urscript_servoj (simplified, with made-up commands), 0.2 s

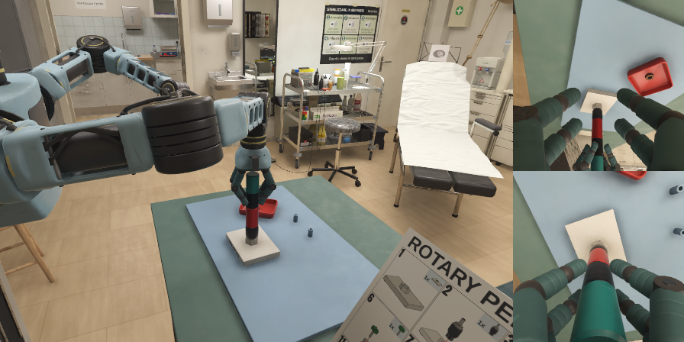R joints 103 30 -105 84 -78 83 -109, 529 -130 1023, 0 0 -100, 94 -34 0, 22, tips 19 -19 131, 19 19 131, -19 19 131, -19 -19 131. L joints 121 49 -127 113 -61 44 62, 469 100 1034, 13 -48 -87, 97 26 0, 36, tips 19 26 131, 19 -26 131, -19 -26 131, -19 26 131. Torso joints 741. Base. Camera 221 -753 1407, 41 81 -41, 89 -45 2
right: servoj([1.7902, 0.5290, -1.8270, 1.4649, -1.3662, 1.4467, -1.8984])
right: rq_move(205)
right: set_thumb([0.019, -0.019, 0.131])
right: set_index([0.019, 0.019, 0.131])
right: set_middle([-0.019, 0.019, 0.131])
right: set_ring([-0.019, -0.019, 0.131])
left: servoj([2.1195, 0.8541, -2.2206, 1.9696, -1.0726, 0.7605, 1.0819])
left: rq_move(174)
left: set_thumb([0.019, 0.026, 0.131])
left: set_index([0.019, -0.026, 0.131])
left: set_middle([-0.019, -0.026, 0.131])
left: set_ring([-0.019, 0.026, 0.131])
set_torso([0.741])
set_base([0.000, 0.000, 0.0000])

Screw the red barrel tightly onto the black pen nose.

right: servoj([1.7902, 0.5290, -1.8270, 1.4649, -1.3662, 1.4468, -1.8975])
right: rq_move(222)
right: set_thumb([0.019, -0.016, 0.131])
right: set_index([0.019, 0.016, 0.131])
right: set_middle([-0.019, 0.016, 0.131])
right: set_ring([-0.019, -0.014, 0.130])
left: rq_move(173)
set_base([0.000, 0.000, -0.0001])
